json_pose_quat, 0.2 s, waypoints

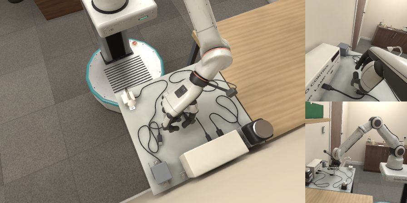R 716 8 848, 41 -7 -91, -11 -99 2, 0, tips 24 51 155, 26 84 157, 9 62 102, -14 57 90, -30 56 82. Base. Camera 828 -164 1537, -34 17 -92, 45 89 0
{"arm": {"position": [0.716, 0.008, 0.848], "rotation": [0.023, 0.976, -0.052, 0.212], "gripper": 0.000, "thumb": [0.024, 0.051, 0.155], "index": [0.026, 0.084, 0.157], "middle": [0.009, 0.062, 0.102], "ring": [-0.014, 0.057, 0.090], "little": [-0.030, 0.056, 0.082]}, "base": [0.000, 0.000, 0.000]}

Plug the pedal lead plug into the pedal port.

{"arm": {"position": [0.691, -0.019, 0.847], "rotation": [0.030, 0.972, -0.103, 0.210], "gripper": 0.008, "thumb": [0.024, 0.045, 0.155], "index": [0.025, 0.087, 0.157], "middle": [0.009, 0.062, 0.105], "ring": [-0.014, 0.057, 0.093], "little": [-0.030, 0.056, 0.084]}}
